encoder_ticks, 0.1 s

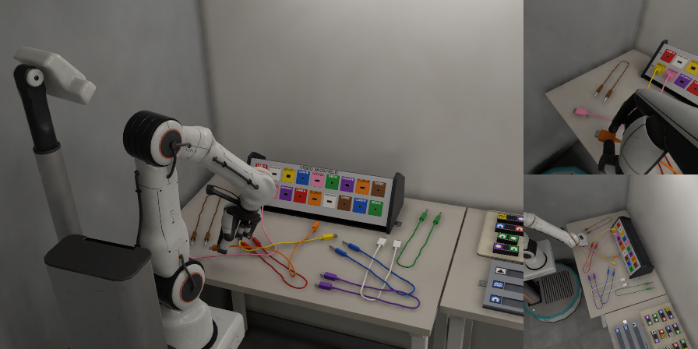R joints 16 -4 141 33 53 -79, 395 59 81, -34 29 -89, 89 40 -21, 5, tips 25 47 155, 25 83 157, 9 64 89, -15 61 79, -31 60 72. Torso joints 442. Base. Camera -919 -698 1178, 79 36 -50, 38 -92 -7
2229,2001,3653,2428,2654,1154,5,25,47,155,25,83,157,9,64,89,-15,61,79,-31,60,72,442,0,0,2048

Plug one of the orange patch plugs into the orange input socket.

2205,2066,3673,2536,2575,1081,0,26,64,147,29,66,148,9,64,89,-15,62,79,-31,60,72,443,0,0,2048
